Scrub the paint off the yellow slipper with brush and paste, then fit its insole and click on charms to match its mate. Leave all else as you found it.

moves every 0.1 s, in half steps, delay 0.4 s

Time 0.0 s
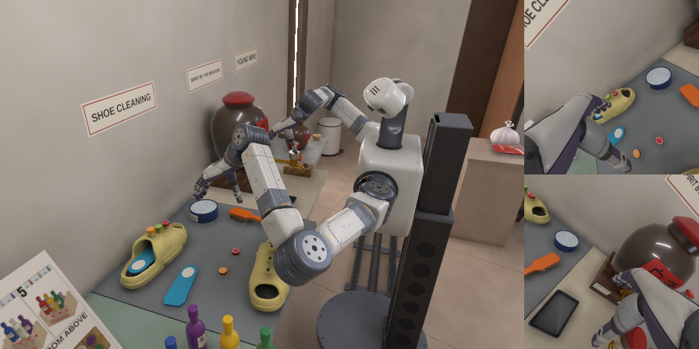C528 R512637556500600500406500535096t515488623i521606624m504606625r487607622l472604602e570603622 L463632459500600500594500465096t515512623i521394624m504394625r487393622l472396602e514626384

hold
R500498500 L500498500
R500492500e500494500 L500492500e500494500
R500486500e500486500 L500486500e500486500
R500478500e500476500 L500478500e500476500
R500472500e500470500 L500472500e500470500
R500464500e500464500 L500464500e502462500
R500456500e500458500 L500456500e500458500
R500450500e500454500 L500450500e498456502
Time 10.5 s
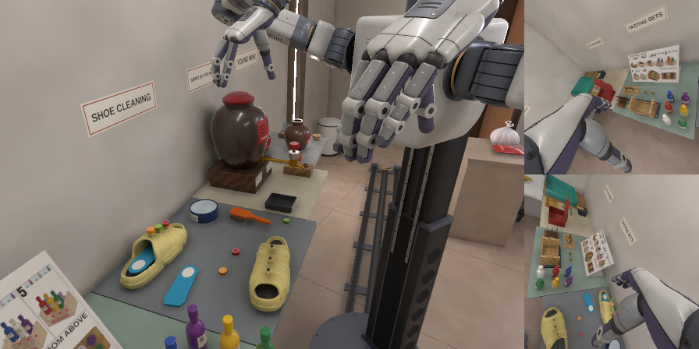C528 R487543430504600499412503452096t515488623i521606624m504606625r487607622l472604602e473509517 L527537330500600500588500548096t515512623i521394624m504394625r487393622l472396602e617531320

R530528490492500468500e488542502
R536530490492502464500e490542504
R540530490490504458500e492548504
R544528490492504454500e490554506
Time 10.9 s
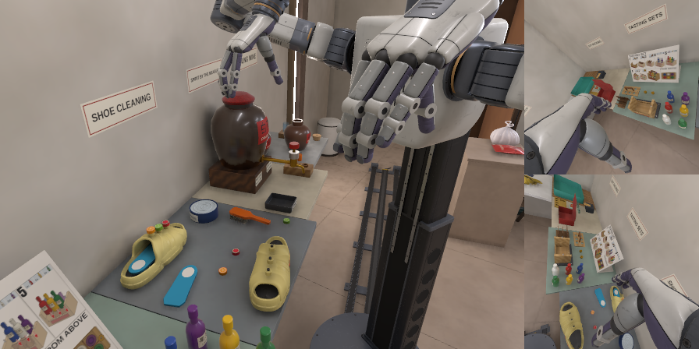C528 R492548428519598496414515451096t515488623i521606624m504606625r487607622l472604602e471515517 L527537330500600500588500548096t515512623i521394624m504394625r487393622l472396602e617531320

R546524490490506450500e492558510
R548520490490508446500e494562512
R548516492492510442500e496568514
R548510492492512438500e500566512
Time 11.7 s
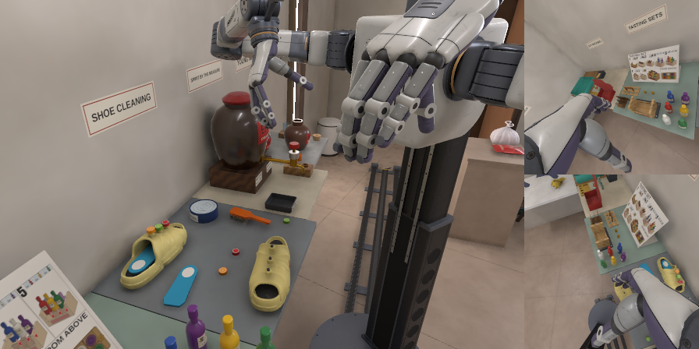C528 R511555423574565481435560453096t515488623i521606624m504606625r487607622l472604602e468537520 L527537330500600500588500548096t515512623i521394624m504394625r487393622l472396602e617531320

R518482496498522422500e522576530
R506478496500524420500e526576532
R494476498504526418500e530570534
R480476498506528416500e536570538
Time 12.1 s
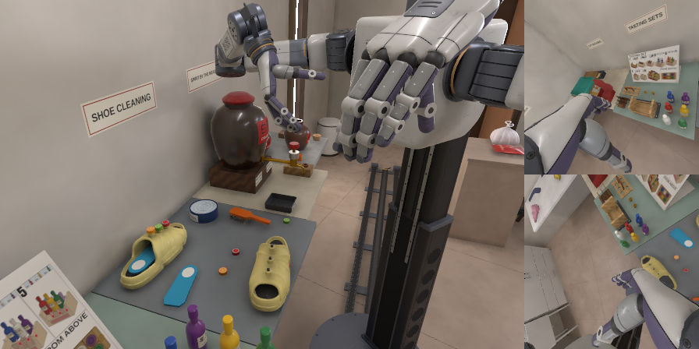C528 R519553422591529470460581457096t515488623i521606624m504606625r487607622l472604602e470547523 L527537330500600500588500548096t515512623i521394624m504394625r487393622l472396602e617531320

R468480500508530416500e542566542
R454486502510530412500e546564544
R442494506512530414500e550556546
R430502508512530412500e552552546
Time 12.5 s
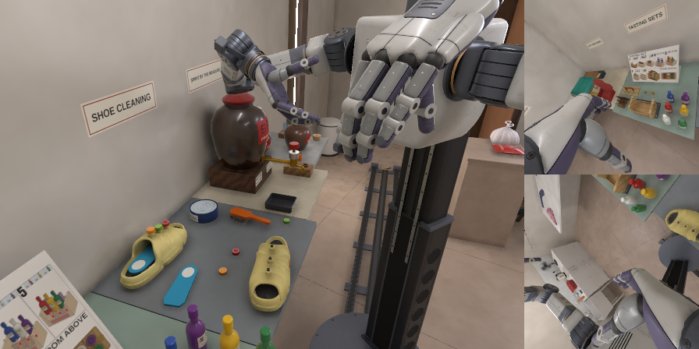C528 R519545420583473452507592462096t515488623i521606624m504606625r487607622l472604602e476565531 L527537330500600500588500548096t515512623i521394624m504394625r487393622l472396602e617531320

R420514514514532410500e558546550
R414528518516532410500e560542552
R410542524516532410500e562534552
R410556528516530412500e562526550
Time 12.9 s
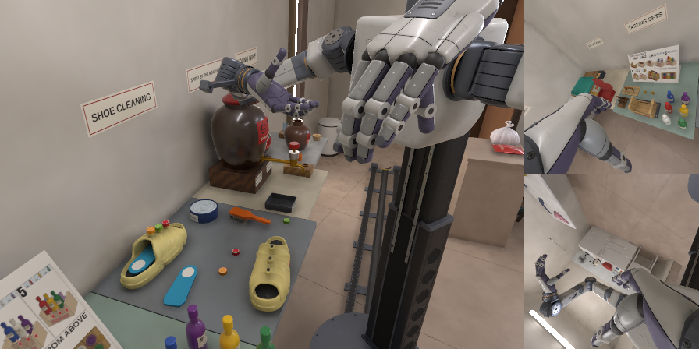C528 R508542420550441436546580463096t515488623i521606624m504606625r487607622l472604602e483574538 L527537330500600500588500548096t515512623i521394624m504394625r487393622l472396602e617531320

R408570534518530410500e562518550
R412582542518530412500
R420592548518530414500
R428602556518532414500
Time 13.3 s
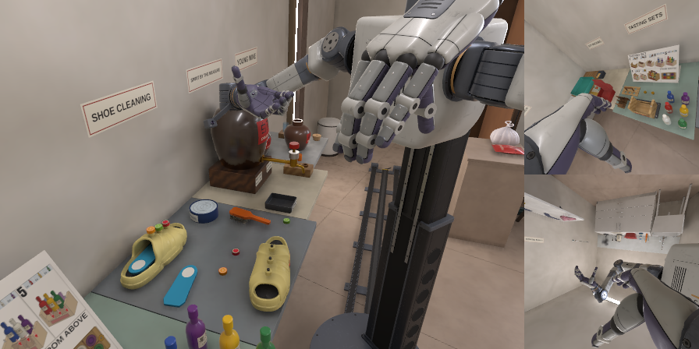C528 R487550424488437424580540454096t515488623i521606624m504606625r487607622l472604602e498583550 L527537330500600500588500548096t515512623i521394624m504394625r487393622l472396602e617531320

R438610562518532418500
R450616566518530420500
R462618570516530422500
R474618574516530424500
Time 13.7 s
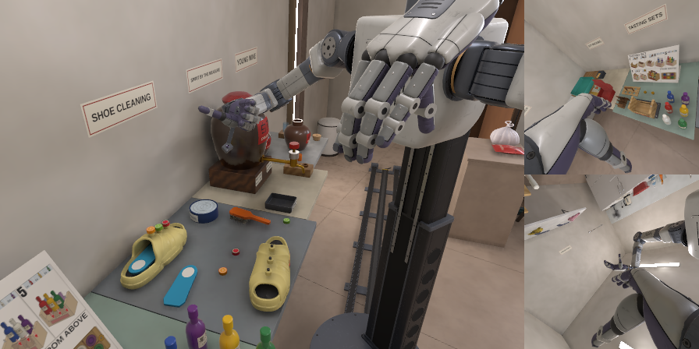C528 R470566432446464424581502442096t515488623i521606624m504606625r487607622l472604602e506584558 L527537330500600500588500548096t515512623i521394624m504394625r487393622l472396602e617531320

R484618578516530426500
R496614580516530428500
R506610580516530432500
R516604582516530436500
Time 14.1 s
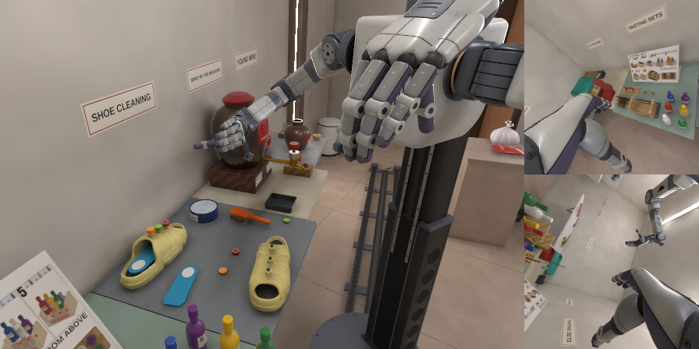C528 R460591446424509436559469425096t515488623i521606624m504606625r487607622l472604602e517582567 L527537330500600500588500548096t515512623i521394624m504394625r487393622l472396602e617531320

R522596580516528440500
R530590578516528442500
R536582574516526444500
R540574570514526448500
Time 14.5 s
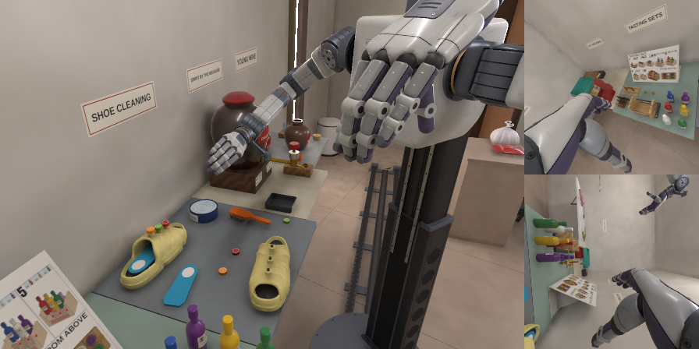C528 R459615463428553455524458413096t515488623i521606624m504606625r487607622l472604602e525577574 L527537330500600500588500548096t515512623i521394624m504394625r487393622l472396602e617531320

R542564568514524452500
R544558564514522456500e518476514
R544550558514522460500e514478512
R542544554512520464500e512480510
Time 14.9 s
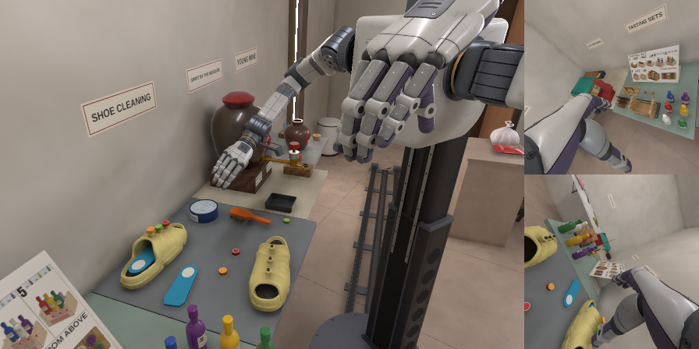C528 R468635481451584475487465407096t515488623i521606624m504606625r487607622l472604602e531568579 L527537330500600500588500548096t515512623i521394624m504394625r487393622l472396602e617531320

R540536548510518468500
R538532544510516470500
R534526538510514474500
R530520532508512478500
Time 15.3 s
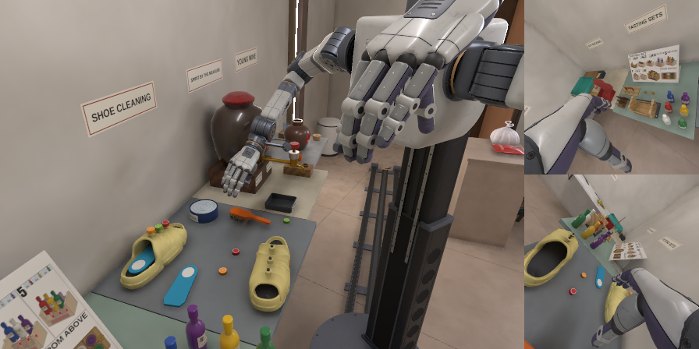C528 R476645492472595488467478408096t515488623i521606624m504606625r487607622l472604602e533564581 L527537330500600500588500548096t515512623i521394624m504394625r487393622l472396602e617531320

R526516526506510482500
R522512520506508486500
R516508514504506490500
R512506510504504492500
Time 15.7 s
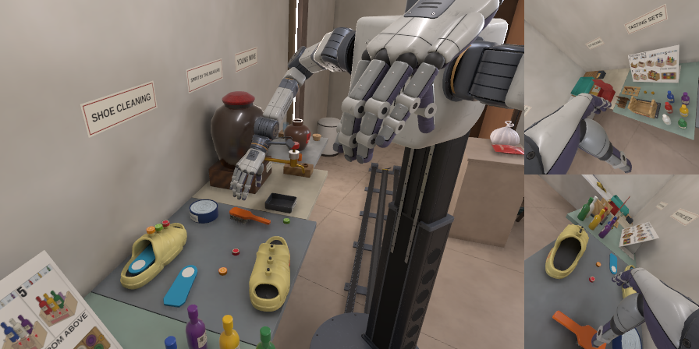C528 R484651501490599496455492411096t515488623i521606624m504606625r487607622l472604602e534560583 L527537330500600500588500548096t515512623i521394624m504394625r487393622l472396602e617531320

R504502506502502496500
hold
R500500500
hold
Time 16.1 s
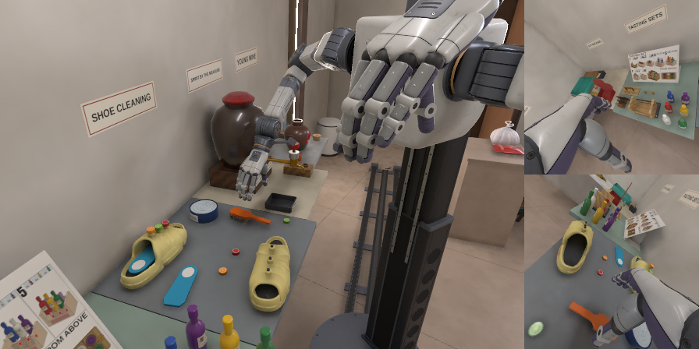C528 R489654505499600500450499414096t515488623i521606624m504606625r487607622l472604602e534557583 L527537330500600500588500548096t515512623i521394624m504394625r487393622l472396602e617531320

hold
R502488498508500504500t500510501i500490501m500489500r500489500l500492504
R502478496520500508500t500512501i500488501m500488500r500488500l500491505
R504474494534500516500t500514501i500487500m500488500r500489500
R504482494544500520500t500512500i500489500m500488500r500488500l501493503
R504494492552500526500t500512500i500488500m500488500r500488500l501491503
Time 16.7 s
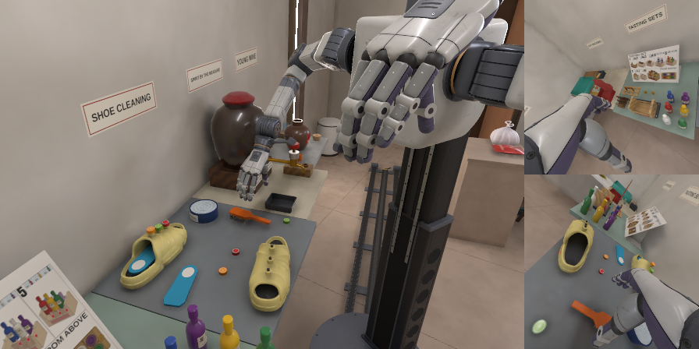C528 R489654505500600500449500414096t515488623i521606624m504606625r487607622l472604602e534557583 L527537330500600500588500548096t515512623i521394624m504394625r487393622l472396602e617531320

R502504492560500528500t500512500i500488500m500488500r500488500l500490502
R500518490562500530500t500506500i500494500l500491501
R500530492562500528500t501513499i500494500r500494500l500492500
R502550494548500522500t500502500m500496500r500496500l500497500
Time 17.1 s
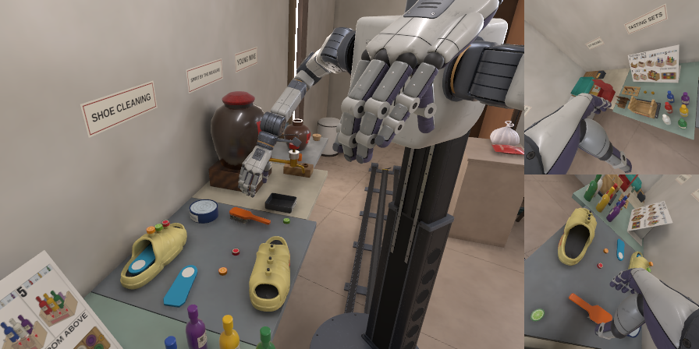C528 R489650505489596524449515416067t515506625i521588625m504589625r488589622l472593608e544572580 L528537330500600500588500548096t515512623i521394624m504394625r487393622l472396602e617531320

R504564496528500514500t500503500m500496500r500496500l500496500
R502560502492500496500t501515497i500490499m500494499
R498544508460498482500t499500500i500499500m500499500
R496528512440498472500t499497500
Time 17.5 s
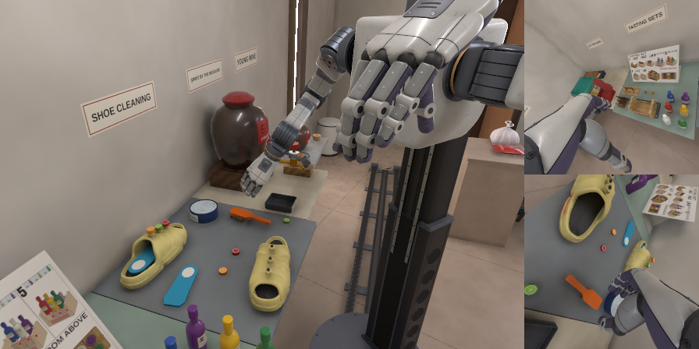C528 R489653505473575560443538427045t516518624i521577625m504579625r488579622l473581609e546593567 L527537330500600500588500548096t515512623i521394624m504394625r487393622l472396602e617531320

R496520512436500470500t499492501m500501500
R496514510438500470500i500502500
R496512508442500474500
R496512506452502478500
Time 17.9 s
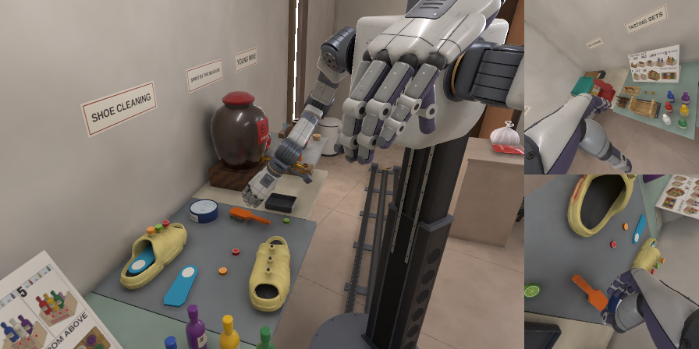C528 R489664505475581553445533423034t515524624i521572625m504575625r488576622l473578609e546588571 L528537330500600500588500548096t515512623i521394624m504394625r487393622l472396602e617531320

R494514506460502482500
R496516504474502488500
R498518504486500494500
R500512500
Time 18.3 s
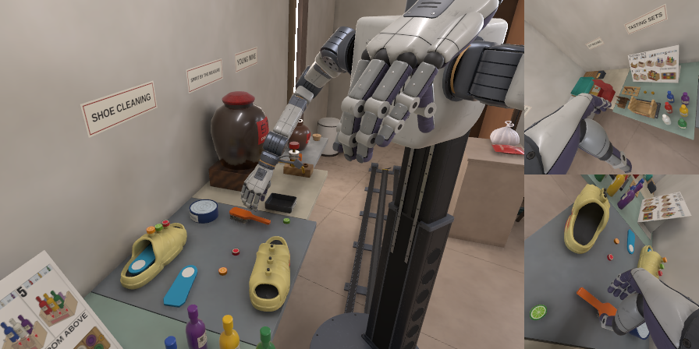C528 R489668505493598516450510414041t515519624i521575625m504575625r488576622l473578609e536571579 L527537330500600500588500548096t515512623i521394624m504394625r487393622l472396602e617531320

R500506500
hold
hold
hold
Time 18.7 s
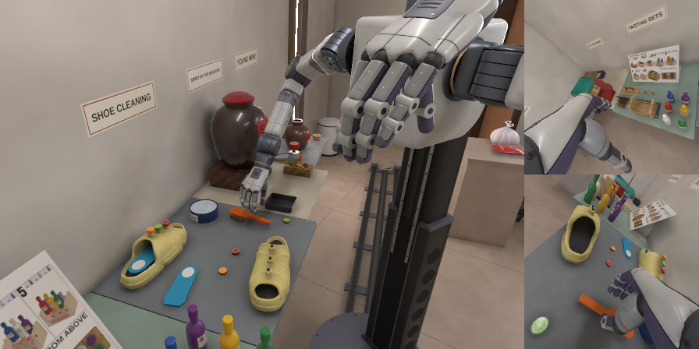C528 R489671505500600500449500414042t515519624i521575625m504575625r488576622l473578609e530567579 L527537330500600500588500548096t515512623i521394624m504394625r487393622l472396602e617531320

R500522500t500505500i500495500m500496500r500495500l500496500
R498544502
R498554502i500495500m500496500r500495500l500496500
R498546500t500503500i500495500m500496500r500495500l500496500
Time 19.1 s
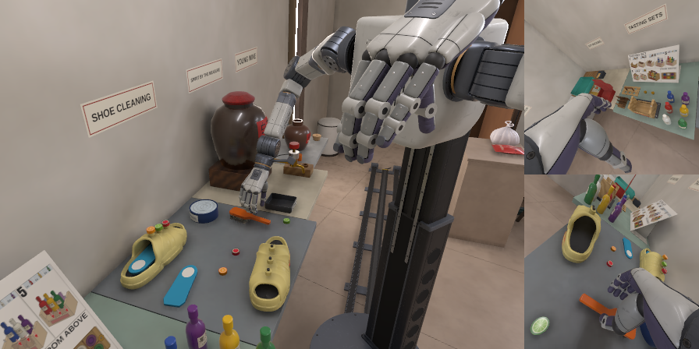C528 R489671505500600500449500414042t515519624i521575625m504575625r488576622l473578609e529568579 L527537330500600500588500548096t515512623i521394624m504394625r487393622l472396602e617531320

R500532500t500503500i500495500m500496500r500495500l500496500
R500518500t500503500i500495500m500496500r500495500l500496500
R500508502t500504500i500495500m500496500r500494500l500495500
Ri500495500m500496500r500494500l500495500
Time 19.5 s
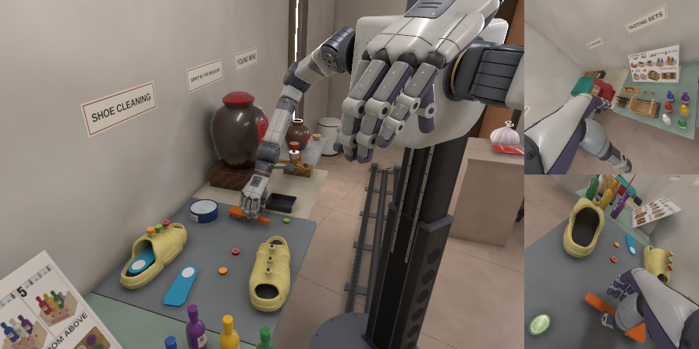C528 R489679505500600500449500414032t515523624i521570625m504571625r488570622l473574610e529572577 L527537330500600500588500548096t515512623i521394624m504394625r487393622l472396602e617531320

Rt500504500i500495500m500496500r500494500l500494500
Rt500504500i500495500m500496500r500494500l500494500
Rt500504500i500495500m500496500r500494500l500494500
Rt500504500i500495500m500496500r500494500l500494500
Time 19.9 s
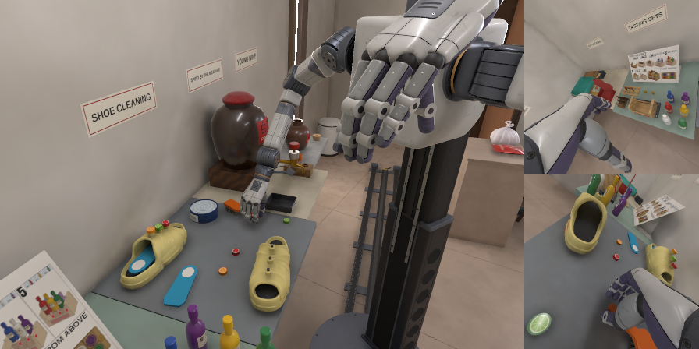C528 R489683506500600500449500414021t515528624i521563625m504565625r488562622l472567610e528575575 L527537330500600500588500548096t515512623i521394624m504394625r487393622l472396602e617531320

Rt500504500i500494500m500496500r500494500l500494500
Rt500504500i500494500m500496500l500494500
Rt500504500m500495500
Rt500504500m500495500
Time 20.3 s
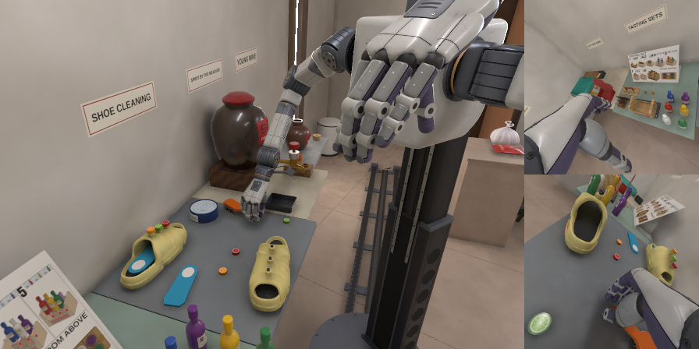C528 R489683506500600500449500414011t515532624i521556626m504560625r488555622l472559610e528575575 L527537330500600500588500548096t515512623i521394624m504394625r487393622l472396602e617531320

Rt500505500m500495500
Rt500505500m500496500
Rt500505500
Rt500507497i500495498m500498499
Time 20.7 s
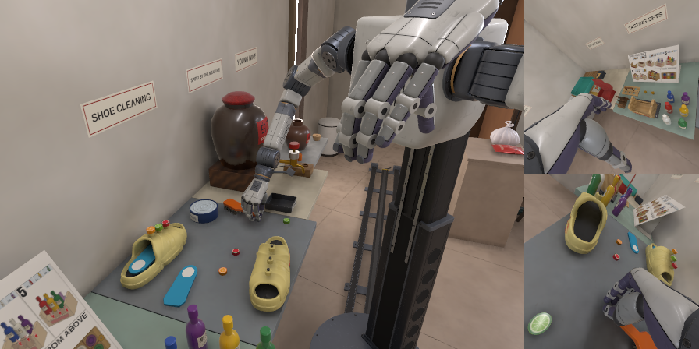C528 R489683506500600500449500414001t515537624i521551626m504554625r488551622l472554610e528575575 L527537330500600500588500548096t515512623i521394624m504394625r487393622l472396602e617531320

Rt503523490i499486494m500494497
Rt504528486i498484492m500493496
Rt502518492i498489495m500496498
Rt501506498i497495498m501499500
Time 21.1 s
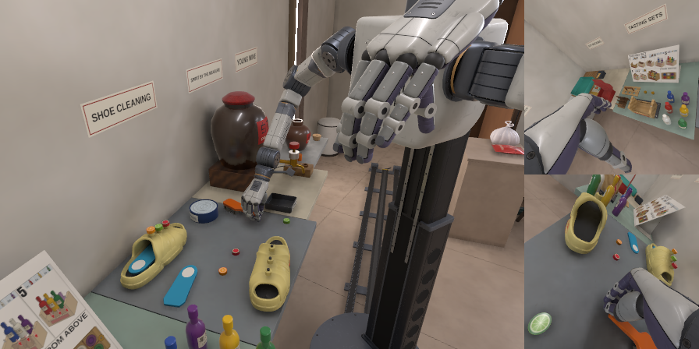C528 R489683506500600500449500414000t515541625i521552626m504551625r488551622l472553610e528575575 L527537330500600500588500548096t515512623i521394624m504394625r487393622l472396602e617531320

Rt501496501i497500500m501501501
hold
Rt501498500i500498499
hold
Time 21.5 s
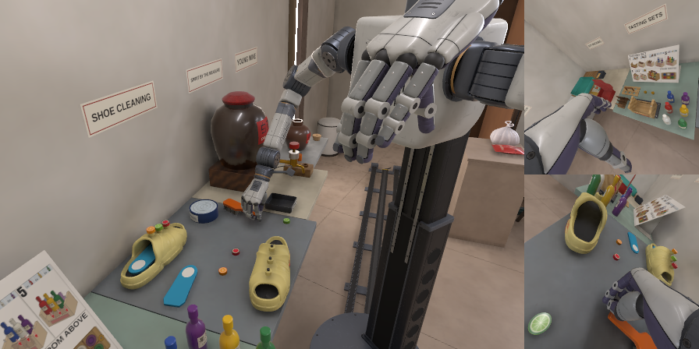C528 R489683506500600500449500414000t514547622i523550625m504550625r488551622l472553610e528575575 L527537330500600500588500548096t515512623i521394624m504394625r487393622l472396602e617531320

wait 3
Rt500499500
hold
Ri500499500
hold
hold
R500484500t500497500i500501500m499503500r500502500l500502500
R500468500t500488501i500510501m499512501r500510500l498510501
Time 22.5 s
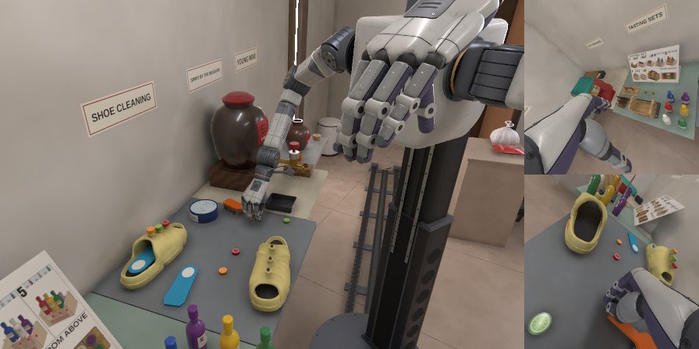C528 R489683506500600500449500414000t514543622i523551626m504550625r488551622l472553610e528575575 L527537330500600500588500548096t515512623i521394624m504394625r487393622l472396602e617531320

R500458500500502500500t500478501i501520501m500517501r500522501l499518501
R498456502t500477501i500523500m500518500r500517500l500520500
R494448508500506500500i499516499m500515499r500510499
R488440516500508500500t500493500r500507499l501508499
R478436530500512500500m500505500l501503499
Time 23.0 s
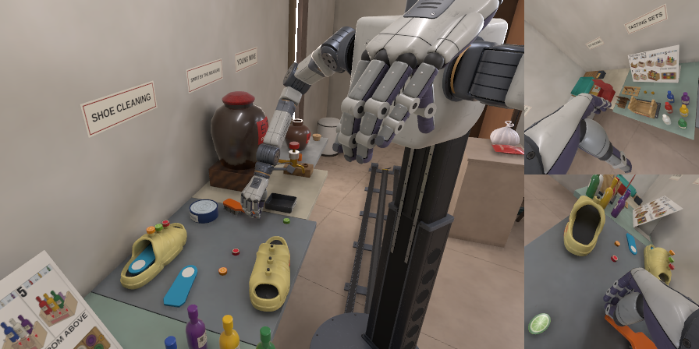C528 R489679506500600500449500414006t514536623i523557626m503557626r488557622l471560610e529573576 L527537330500600500588500548096t515512623i521394624m504394625r487393622l472396602e617531320

R468444540500514500500t500500501i499500500
R464476544500514500500t501501501i499499500
R466512542500512500500
R474536532500508500500
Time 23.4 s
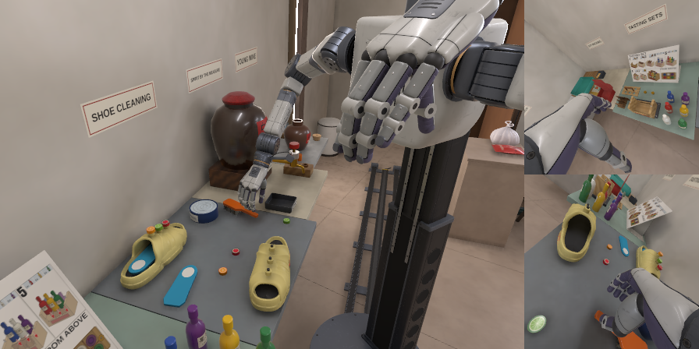C528 R487668508500600500445500416043t514517624i522576626m503575625r487573622l472577610e530566580 L527537330500600500588500548096t515512623i521394624m504394625r487393622l472396602e617531320

R486542518500506500500
R494534506
R500524500
R500512500
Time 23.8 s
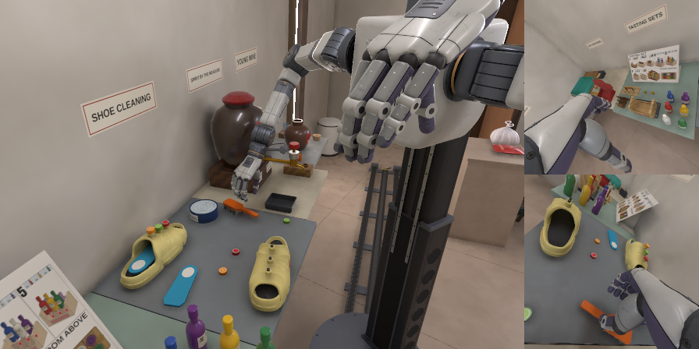C528 R481665516500600500438500421043t515518625i521576626m503576625r487576622l473578609e529558582 L528537330500600500588500548096t515512623i521394624m504394625r487393622l472396602e617531320

hold
R500502500
hold
hold
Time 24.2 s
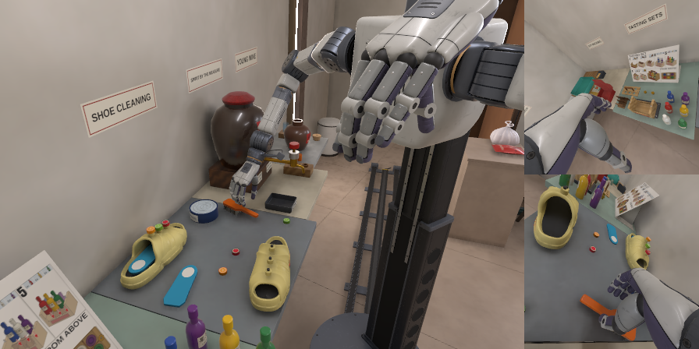C528 R479671517500600500437500422043t515518625i521576626m503576625r487576622l473578609e528563580 L527537330500600500588500548096t515512623i521394624m504394625r487393622l472396602e617531320

hold
R498522502500502500500t500506500i500494500m501495500r500495500l500495500
R496544506500504500500
R496554504t500505500i500494500m500495500r500495500l500495500
R496546502t500505500i500494500m500495500r500495500l500495500
R498532500t500505500i500494500m500495500r500495500l500495500
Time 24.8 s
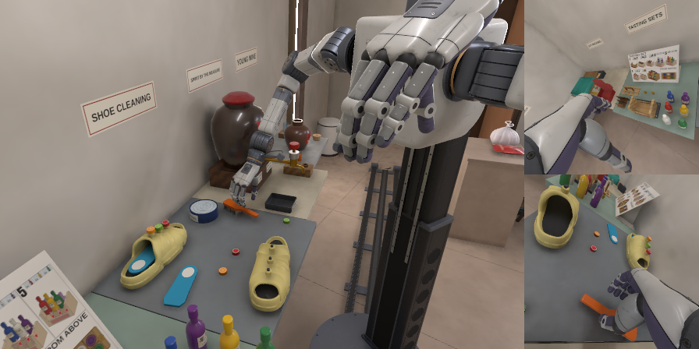C528 R479672517500600500437500422042t515518625i521575626m504576625r487576622l473578609e528564580 L527537330500600500588500548096t515512623i521394624m504394625r487393622l472396602e617531320

R500518502t500505500i500494500m500495500r500495500l500495500
R500508500t500505500i500494500m500495500r500495500l500495500
Rt500505500i500494500m500495500r500495500l500495500
Rt500505500i500493500m500495500r500495500l500495500
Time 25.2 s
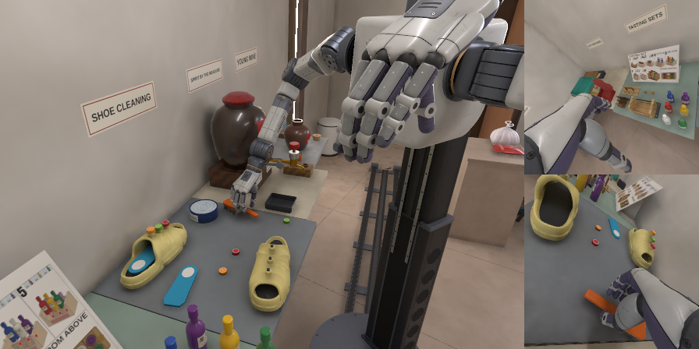C528 R479681518500600500436500424027t515525625i521567626m504569625r487568622l472570609e527571577 L527537330500600500588500548096t515512623i521394624m504394625r487393622l472396602e617531320

Rt500500499i500498499m500495500r500495500l500495500
Rt500500499m500495500r500495500l500495500
Rt500505499i500496499m500500499r500499500l500493500
Rt502526492i499486496m500497498r500498499
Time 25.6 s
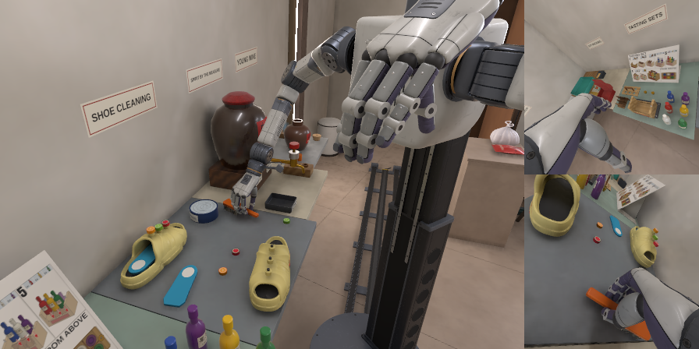C528 R479683518500600500436500423017t515530625i521561626m504563625r487563622l472565609e527571577 L527537330500600500588500548096t515512623i521394624m504394625r487393622l472396602e617531320

Rt505543479i498476490m500492495r501495498
Rt508552467i498468483m501486493r501493497
Rt507550468r501492497
hold
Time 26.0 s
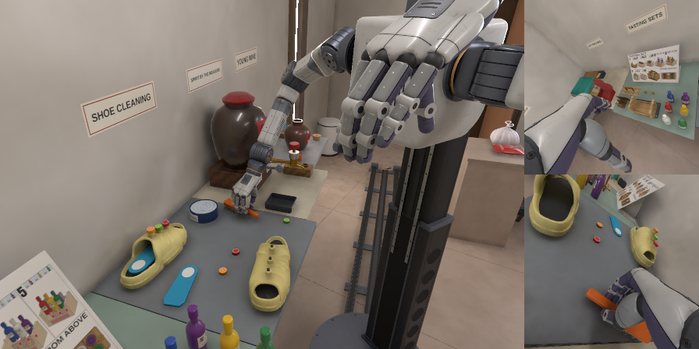C528 R479683518500600500436500424015t515529625i521559626m504559625r487559622l472557609e527571577 L527537330500600500588500548096t515512623i521394624m504394625r487393622l472396602e617531320

Ri497467482m500486493
R500500500i498466482
R498490500500502498500
R494474498502504494500
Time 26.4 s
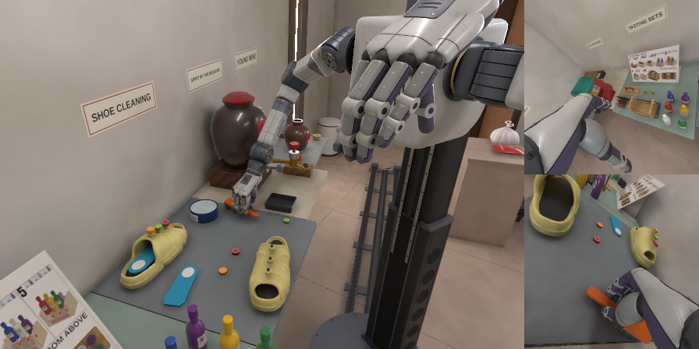C528 R479683518500600500436500424011t517533624i521560626m505559625r488558621l472555609e527571577 L527537330500600500588500548096t515512623i521394624m504394625r487393622l472396602e617531320

R482456492508510486500
R466444486514518476500
R442438476520528470500t504548469
R420436466522538470500
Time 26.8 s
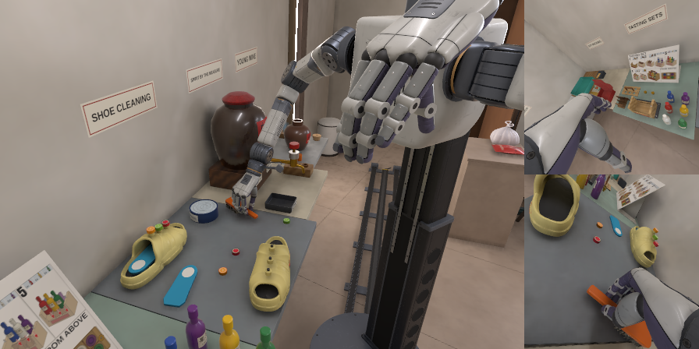C528 R478682518501600500435500424011t517534624i521560627m504559625r488557621l472555609e526570577 L527537330500600500588500548096t515512623i521394624m504394625r487393622l472396602e617531320

R404442458520544480500
R396454456514546496500
R398474458506544514500
R404494460496542530500
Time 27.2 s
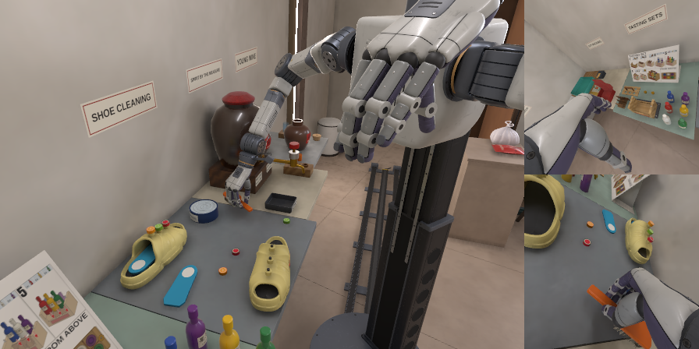C528 R471671515518598509426519435011t517534624i521560627m504559625r488557621l472555609e517566575 L528537330500600500588500548096t515512623i521394624m504394625r487393622l472396602e617531320

R422516468492536536500
R446532478490528536500
R468538488490518528500t503548470i498465481
R488536496
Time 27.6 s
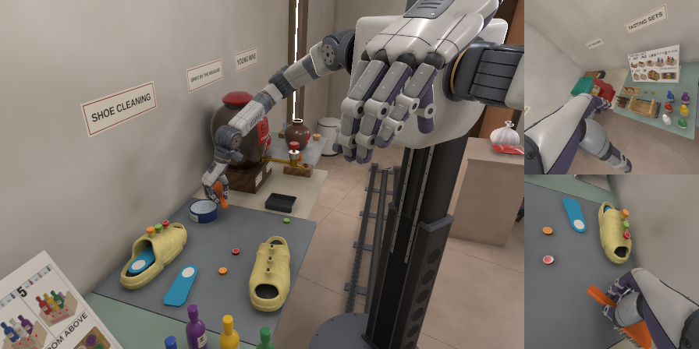C528 R451663507521597509410523462011t517534624i521560627m504559625r488557621l472555609e516581567 L527537330500600500588500548096t515512623i521394624m504394625r487393622l472396602e617531320

R496526500498502506500
R500514500
R500506502
hold
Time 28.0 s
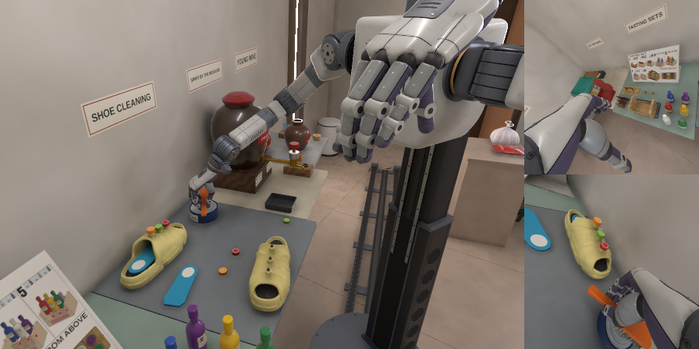C528 R440669502501600500403501478011t517534624i521560627m504559625r488557621l472555609e521593560 L527537330500600500588500548096t515512623i521394624m504394625r487393622l472396602e617531320

hold
hold
hold
hold
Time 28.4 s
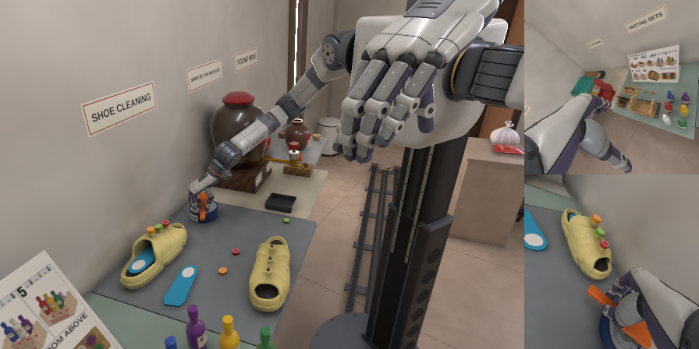C528 R440671502500600500402500478011t517534624i521560627m504559625r488557621l472555609e522594560 L527537330500600500588500548096t515512623i521394624m504394625r487393622l472396602e617531320

R498506498
R494512498t502548470m500487494
R494514500
R496510502
R498508506
R498504508
